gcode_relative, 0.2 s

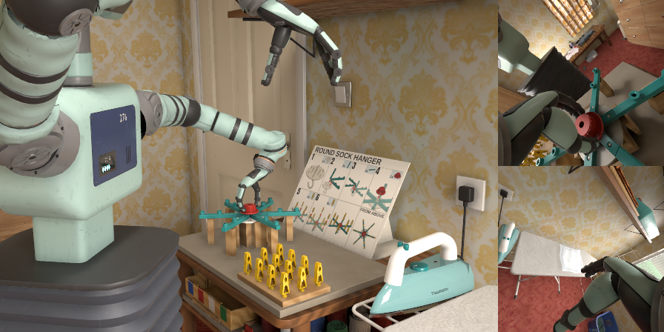R 453 -146 538, 0 0 -100, 100 0 0, 81, tips 13 -10 103, 18 89 104, 3 90 105. L 219 564 134, 0 0 -100, 59 80 0, 44, tips 13 -11 104, 17 -68 105, 4 -67 105. Base. Camera 534 -905 567, -20 96 -20, 98 20 -3

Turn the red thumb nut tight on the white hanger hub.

T2 G91 G1 X0.3 Y-2.0 Z-0.5 A-0.1 B-0.2 C22.7 S44.3
